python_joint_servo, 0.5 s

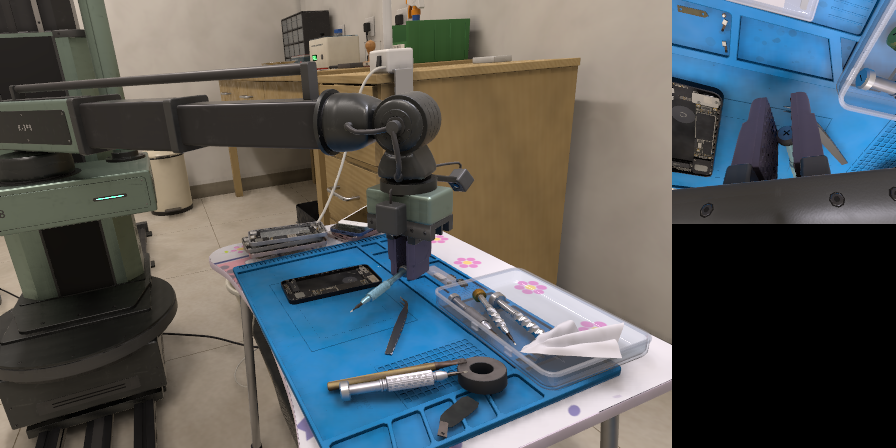R joints -39 202 225 0 -90 104, 696 517 50, 0 0 -100, 91 42 0, 14. Torso joints 233. Camera 1170 236 303, -88 34 -33, 38 92 -7
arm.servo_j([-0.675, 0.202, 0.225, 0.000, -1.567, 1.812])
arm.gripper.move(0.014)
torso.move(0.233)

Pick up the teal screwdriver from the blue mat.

arm.gripper.move(0.000)
torso.move(0.242)
